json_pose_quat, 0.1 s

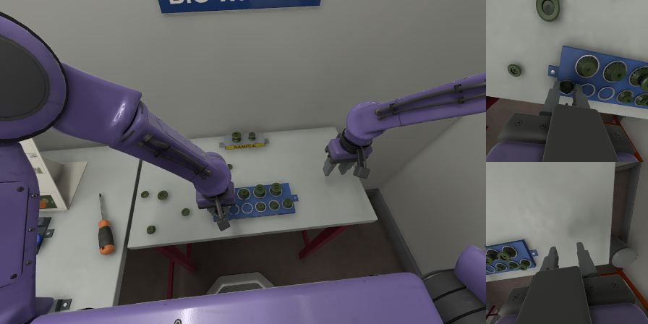R 423 -311 92, 0 0 -100, 1 -100 0, 38. L 358 39 32, 0 0 -100, 1 -100 0, 28. Base. Head -6 57. Camera 120 -7 636, 55 -5 -84, -10 -99 0
{"right": {"position": [0.423, -0.311, 0.092], "rotation": [0.000, 1.000, 0.003, 0.002], "gripper": 0.038}, "left": {"position": [0.358, 0.039, 0.032], "rotation": [0.001, -1.000, -0.005, 0.001], "gripper": 0.028}, "base": [0.000, 0.000, 0.000], "head": [-0.100, 0.988]}

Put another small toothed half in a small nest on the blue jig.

{"left": {"position": [0.354, 0.057, 0.057], "rotation": [0.000, -1.000, -0.005, 0.000]}, "head": [-0.101, 0.988]}
